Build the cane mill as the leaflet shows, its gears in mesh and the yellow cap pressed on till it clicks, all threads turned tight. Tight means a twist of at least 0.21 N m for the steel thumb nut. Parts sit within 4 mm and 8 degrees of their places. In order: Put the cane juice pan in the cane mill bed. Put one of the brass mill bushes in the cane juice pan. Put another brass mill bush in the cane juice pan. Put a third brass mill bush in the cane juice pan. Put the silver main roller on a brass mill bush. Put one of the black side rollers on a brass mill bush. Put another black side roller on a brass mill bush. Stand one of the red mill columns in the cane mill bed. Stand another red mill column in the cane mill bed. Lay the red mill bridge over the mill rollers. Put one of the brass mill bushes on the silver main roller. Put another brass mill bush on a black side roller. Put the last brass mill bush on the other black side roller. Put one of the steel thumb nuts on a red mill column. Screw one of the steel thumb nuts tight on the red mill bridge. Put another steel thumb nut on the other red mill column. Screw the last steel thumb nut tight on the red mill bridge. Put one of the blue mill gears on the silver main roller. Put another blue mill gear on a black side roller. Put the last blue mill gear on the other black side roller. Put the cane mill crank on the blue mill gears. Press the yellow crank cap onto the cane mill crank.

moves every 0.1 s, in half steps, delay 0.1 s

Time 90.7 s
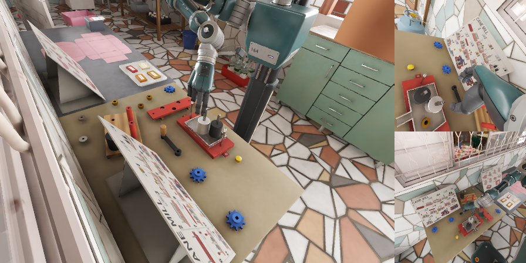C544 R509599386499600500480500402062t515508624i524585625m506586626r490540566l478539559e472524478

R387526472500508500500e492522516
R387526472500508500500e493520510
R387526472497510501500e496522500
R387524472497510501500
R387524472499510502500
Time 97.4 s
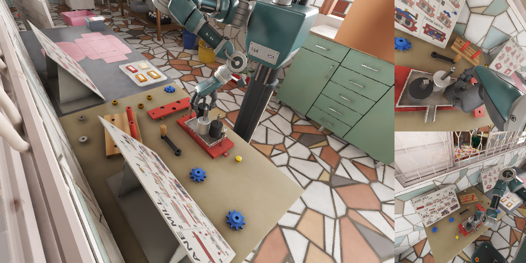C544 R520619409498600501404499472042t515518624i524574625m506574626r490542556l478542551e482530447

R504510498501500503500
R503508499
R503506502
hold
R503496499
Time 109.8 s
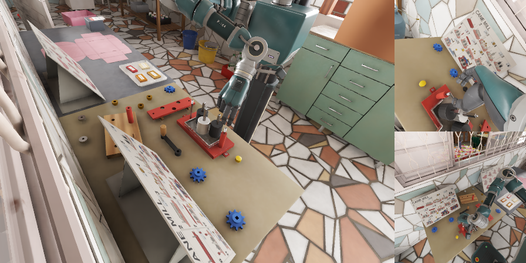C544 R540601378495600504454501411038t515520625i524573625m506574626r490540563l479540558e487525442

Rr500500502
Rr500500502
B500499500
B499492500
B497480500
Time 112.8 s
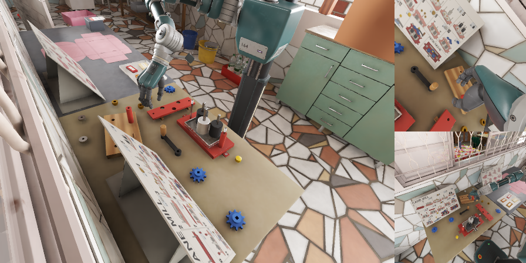C544 R465607400499600502443501418038t515520625i524573625m506574626r490540566l479539560e460533497

R387522520497508501500e496518536
R412530514497506501500
R441534510
R473524504
hold
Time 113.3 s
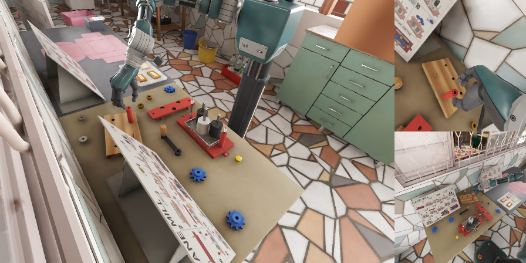C544 R444615404500600501440501420038t515520625i524573625m506574626r490540566l479539560e459538502

hold
hold
hold
hold
R504516500500502500500t500506500i500495500m500494500
R503532502
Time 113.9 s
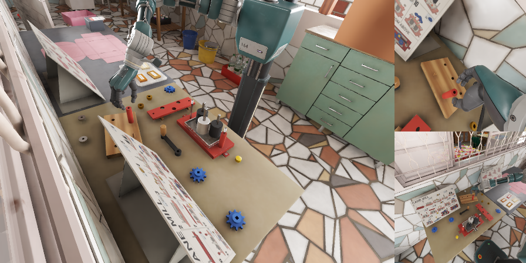C544 R445616404500600500439500420036t515521625i524572625m506572626r490540566l479539560e459538502

R503538502t500506500i500495500m500494500
R502532501t500505500i499495500m500494500
R503520499t500505500i500495500m500494500
Rt500505500i500495500m500494500
Rt500505500i500495500m500494500
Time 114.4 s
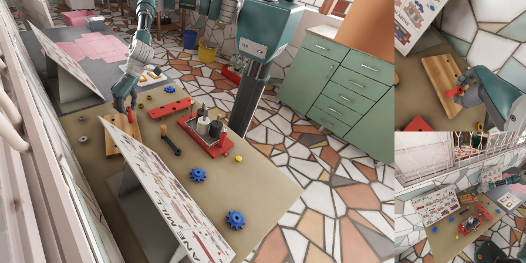C544 R444623404500600500439500421018t515530625i524564625m506562626r490540566l479539560e459542500

Rt500501500i500495500m500498500
Ri500494500m500499499
Rt500504499i500499500m500497499
Rt501511497i499498499m500494498r500500499l500500499
Rt502517495i499496498m500492497r500500497l500500497
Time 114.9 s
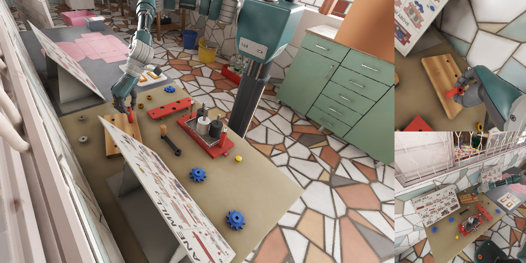C544 R444623404500600500439500421015t515530625i524560626m506560626r490540565l479539559e459542500

Ri499494498l501500497
Rr500500497
R504496500t501514496i498493498m499491497r500500497l501501497
R504480500
R506460502i498493497m499492496r500500497l500500498e501480506
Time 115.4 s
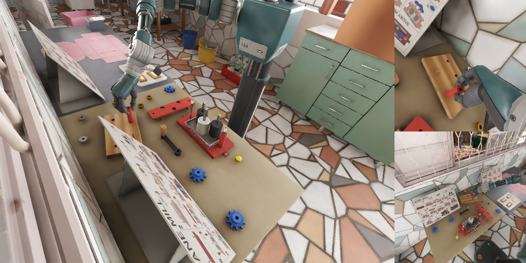C544 R445622404500600500439500421013t515532625i524560626m506560626r490540561l479540555e459542501

R515440503500504500500t501515495m500492496r500500497l500500498e502470511
R531430508500508500500t501516495l500500498e503470514
R563434512500514500500i499493498r500501498l500501498e504470512
R591446521500520500500t501518494i499492497e504474505
R608460525500524500500i498491497m500491496r499501499l500501499e504478493
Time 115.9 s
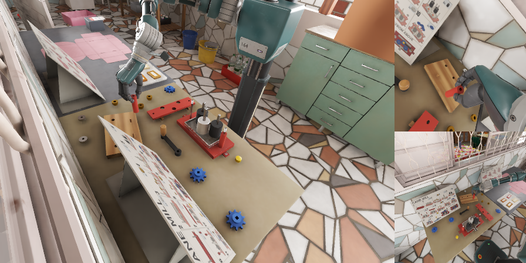C544 R456606406500600500432500427013t515532624i524560625m506560626r491541557l479540552e460534504

R612466525502524501500r499501499l500501499
R613468523502526501500t502518494
R613468523502526501500
R614470526500526500500r500502499e512468441
R614470526502526501500e517464425
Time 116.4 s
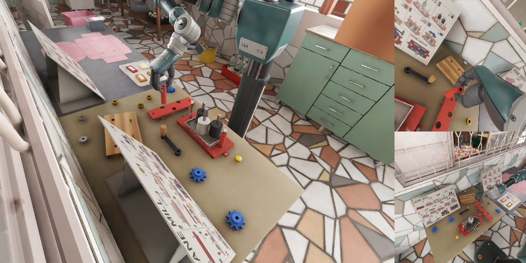C544 R484598413499600499417499444013t515532624i524560625m506560626r490542556l478541551e461528494

R612470525502526501500e522468414
R607476522502524501500e528476409
R583494518502518501500e527486422
R555510511502512501500
R527514506501506498500
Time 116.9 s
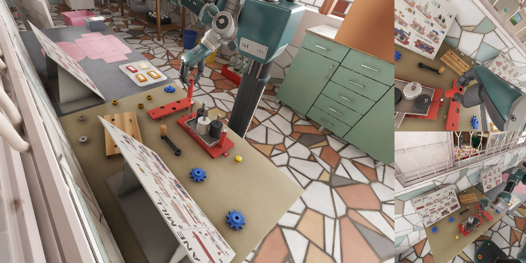C544 R507594418497600500408497460013t515532624i524560625m506560626r490543556l478541551e467522474

hold
R504500500
hold
hold
hold
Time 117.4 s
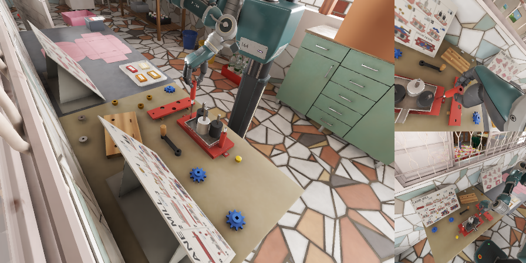C544 R508595418498600500408498461013t515532624i524560625m506560626r490543556l478541551e468523473

hold
R504500498
hold
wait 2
R503506502503500502500
R502512504505500503500
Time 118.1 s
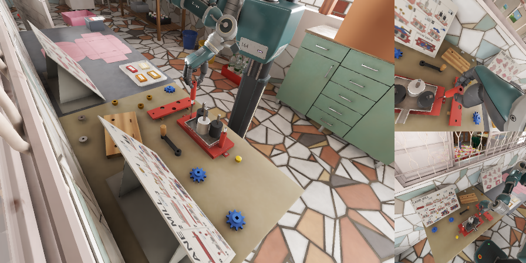C544 R508595417498600500408498461013t515532624i524560625m506560626r490543556l478541551e468523472

R503516502
R503514502
R503514502
R502512501
R503508499
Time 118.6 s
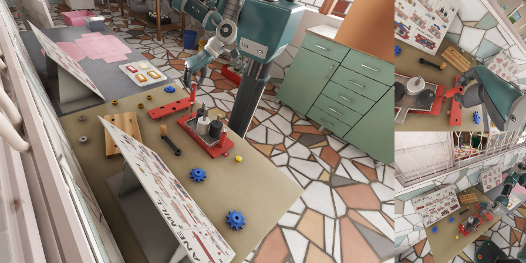C544 R508599418497600502408498461013t515532624i524560625m506560626r490543556l478541551e468525470

hold
hold
hold
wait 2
R502498501
hold
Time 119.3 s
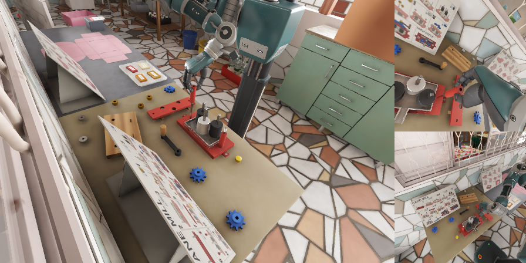C544 R508600418497600502408498461013t515532624i524560625m506560626r490543556l478541551e468526470

hold
hold
R503520502
R503544502
R503562499e500536481
R503568499e501536479
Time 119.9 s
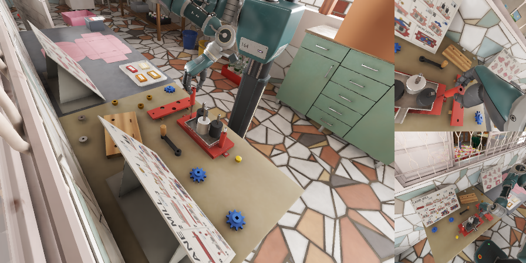C544 R508606418497600502408498461013t515532624i524560625m506560626r490543556l478541551e468530468

R503570499
R502568501
R502554501
R501536503499502502500
R501518503
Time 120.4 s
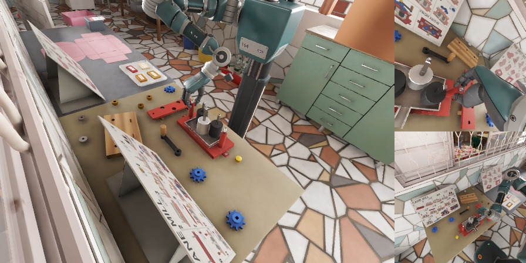C544 R508622418497600502408498461013t515532624i524560625m506559626r490543556l478541551e468540464

hold
R500500500
hold
Rt501514496i499493498m499494497
R502500501t500505499i500498499m500498499
R502502501t500499500i500501500m500501500
Rt500499500i500502500m501502500
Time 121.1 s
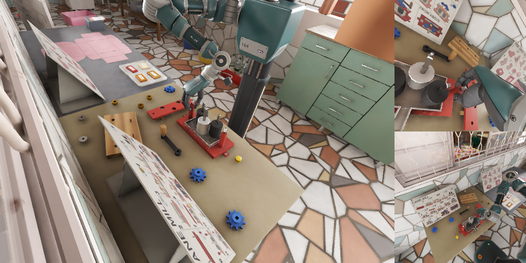C544 R508624418496600502408497461014t515531625i524560625m506560626r490543556l478541551e468541464

R502502501t500498500i499502500m500502500
Rt500498500i499502500m500503500
R502496501500498500500t500495500i500505500m500507500r500499501l500499501
R501476503500494500500t500490499i500511500m500512500r500499502l501498503
R497460505500484500500t500486500i500515500m500515500r500498506l500498505e490462530
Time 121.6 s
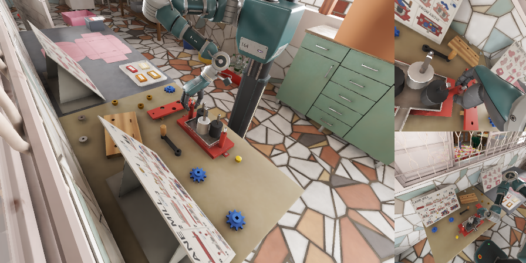C544 R508624418496600502408497461024t515526625i524566625m506566626r490542556l478541552e468540465

R484474514500456500500t500484500i500517500m500517500r500499504e473456571
R470502524501426498500t500483500i500517500m500517500l500500502e458472623
R463516531499412497500t500487500i500513500m500513500r500498503l501500502e453514672
R463518531499408497500r500498503e463546700
R463520531499406497500r500499503e489540690
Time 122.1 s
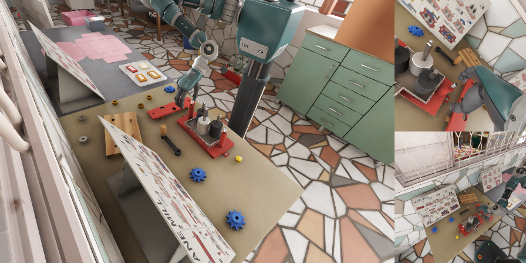C544 R501621423497600501441499419071t515503625i524590625m506590626r490540562l479539557e459539497

R464520529498408499500l500500502e507500647
R471514522498424499500r500501501e512476591
R477510516498442499500r500501501l500500502e511464545
R481510514499452497500r500501501e509456515
R480508516501454498500r500500501e507460507
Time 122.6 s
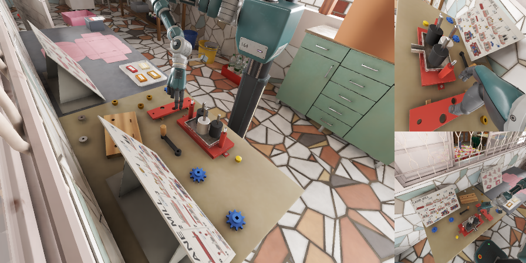C544 R493626430499600500505500400075t515502625i524591625m506591626r490540565l479539559e461533518

R482508512500460500500r500500501e505482508
R483508511500464500500e502498508
R486510510502466501500e500504504
R489508510500466500500e500518512
R492508509500466500500e499538521
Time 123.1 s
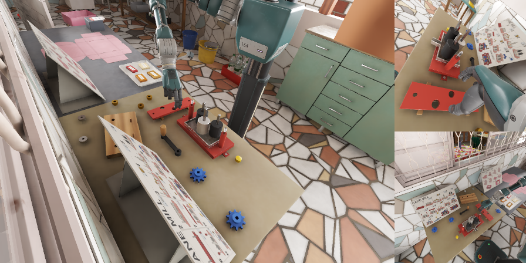C544 R488628433499600500538500407075t515502625i524591625m506591626r490540566l479539560e462532519

R491516511500466500500e498552522
R490530512502466501500e497560512
R493528507500474500500
R498514503
hold
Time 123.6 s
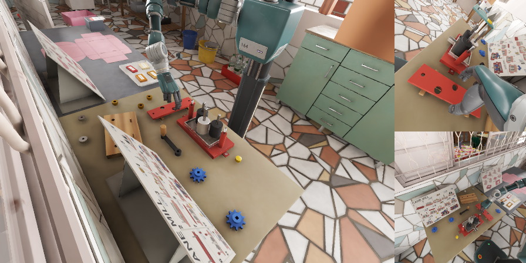C544 R485633435500600500561500420075t515502625i524591625m506591626r490540566l479539560e461543522

R504498500
Rt500499500
R504506500t500504500i500495500m500495500
R506518502502498501500t500504500e498520499
R508526503i500495500m500495500e498530503
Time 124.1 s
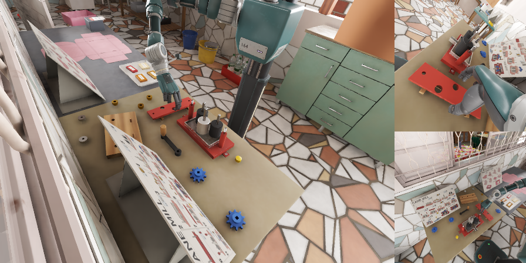C544 R485634435500600500561500421071t515503625i524589625m506589626r490540566l479539560e461544522

R506526502t500503500i500495500m500495500
R504518500t500503500i500495500m500495500
R503508499t500503500i500495500m500495500
Rt500503500i500495500m500495500
Rt500504500i500501500m500499500
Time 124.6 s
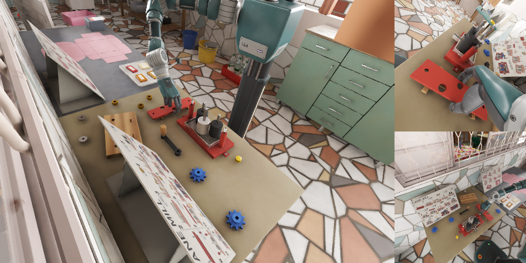C544 R486639435500600501561501421058t515508625i524581625m506581626r490540566l479539560e461548521

Ri500501500
Rt500506500i500496500m500495499l500500499
Rt501518498i499489499m500488497r500500497l500500497
Rt502530494i499483497m499482495l501500497
Rt502532493i499483497m499483495r500500497
Rt502534493i499482497m499481495r500500497l501501497
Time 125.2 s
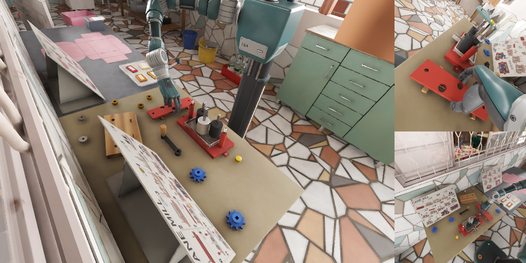C544 R486639435500600501561501421054t516511624i524580625m506580625r490540563l479539557e461548521

Rr500500497
Rr500500497
Rr500500497l500500498
hold
Rr500501497l500500498
R503482499e504504512
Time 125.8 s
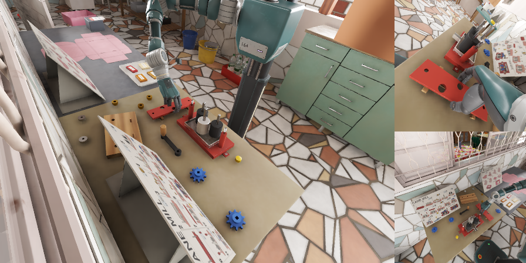C544 R486639435500600501561501421053t516511625i524579625m506579625r491540558l479540553e461548521

R503460499e508502529
R506424499497504501500r499501499l500501499
R510390495500508500500
R524382482500520500500
R538398467500538500500i498483497r500502499l500501499
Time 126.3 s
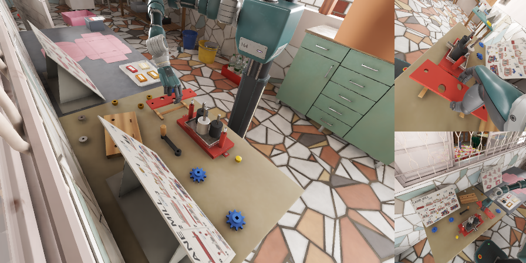C544 R487619434500600500556500417053t516510625i524579625m506579625r490541556l478541551e463544528

R549420458500550500500
R551440454500552500500
R550456456500554500500
R549464458500554500500
R554464454500558500500
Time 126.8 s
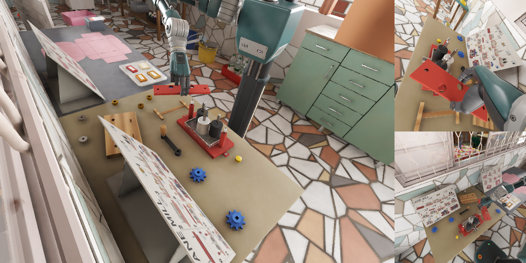C544 R499605423499600501513501401053t516510625i523579625m506579625r490543556l478542551e461536518

R557464449500562500500
R560462444500568500500
R567458436500576500500e522458331
R576452430499586502500e548448305
R576468430499586502500e570462307
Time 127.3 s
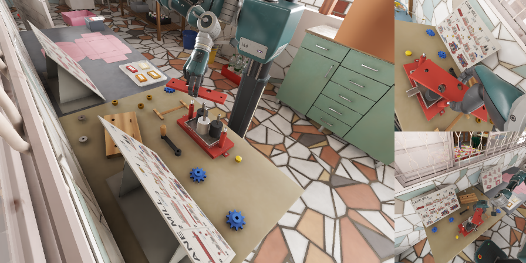C544 R514595407499600501451500413053t516510625i523579625m506579625r490543556l478542551e464527479

R569496438500576500500e579486334
R544522462502550501500
R519536486502522501500
R503530502500506500500t500535492
R501514503
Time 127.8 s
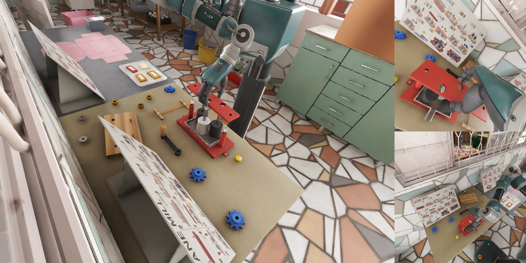C544 R524599398499600502422500437053t516510625i523579625m506579625r490543556l478542551e476528455

hold
hold
hold
hold
R499496497499500497500
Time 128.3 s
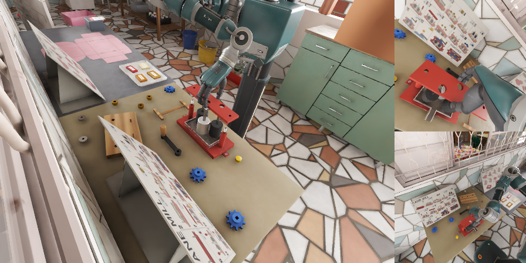C544 R524600398499600502422500437053t514511624i523579625m506579625r490543556l478542551e476529454

R497498493
R497502493499500497500t503534492
R501506498
R503516499
R504530500
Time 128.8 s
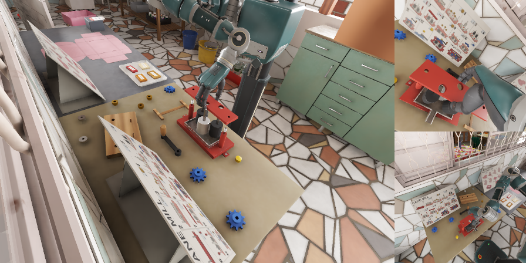C544 R523601397501600501422501437053t515510624i523579625m506579625r490543556l478542551e475530455

R503540502
R502540501
R503534499e503518492
R504524500e500512496
R504516500e502508497
